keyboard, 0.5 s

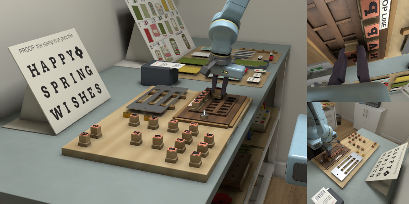R 202 394 1356, -6 99 12, -93 -10 36, 19. Camera 1287, 1 31 95, 100 -2 0

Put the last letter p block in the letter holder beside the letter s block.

> f6 x4
